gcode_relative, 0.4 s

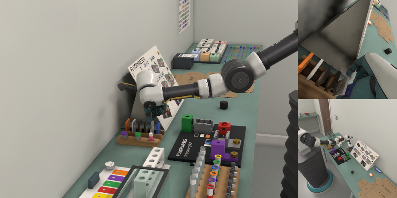R 569 -375 52, 0 0 -100, -34 -94 0, 31, tips 15 15 124, 15 78 125, 6 44 74, -10 40 66, -21 39 60. Base. Camera 675 1078 670, -6 -94 -34, -100 8 -3

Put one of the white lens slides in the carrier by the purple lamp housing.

G91 G1 X-0.1 Y-0.1 Z-1.1 A0.0 B0.0 C0.0 S20.6
M100 (thumb) -0.9 2.0 0.1
M100 (index) 0.1 -3.6 0.1
